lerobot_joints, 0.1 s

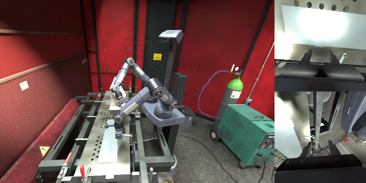R joints -14 47 10 96 19 53 -68, 389 76 227, -36 56 -74, -89 2 45, 56. L joints 19 44 10 95 141 -45 4, 494 290 113, 0 0 -100, -22 -97 0, 56. Torso joints 574. Base. Camera 604 986 836, -29 -87 -41, -95 30 5
{"right_j1.pos": -13.6, "right_j2.pos": 47.1, "right_j3.pos": 10.2, "right_j4.pos": 95.9, "right_j5.pos": 19.1, "right_j6.pos": 53.4, "right_j7.pos": -68.5, "right_grip.pos": 51, "left_j1.pos": 18.8, "left_j2.pos": 43.6, "left_j3.pos": 10.0, "left_j4.pos": 94.9, "left_j5.pos": 140.9, "left_j6.pos": -44.5, "left_j7.pos": 4.3, "left_grip.pos": 51, "t1.pos": 574.2, "forward.pos": 0.0, "left.pos": 0.0, "turn_left.pos": 0.0}

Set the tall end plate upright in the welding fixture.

{"right_j1.pos": -15.3, "right_j2.pos": 49.1, "right_j3.pos": 9.9, "right_j4.pos": 94.9, "right_j5.pos": 13.7, "right_j6.pos": 51.9, "right_j7.pos": -73.4, "right_grip.pos": 51, "left_j1.pos": 18.8, "left_j2.pos": 43.6, "left_j3.pos": 10.0, "left_j4.pos": 94.8, "left_j5.pos": 140.9, "left_j6.pos": -44.6, "left_j7.pos": 4.3, "left_grip.pos": 51, "t1.pos": 574.2, "forward.pos": 0.1, "left.pos": 0.0, "turn_left.pos": 0.0}
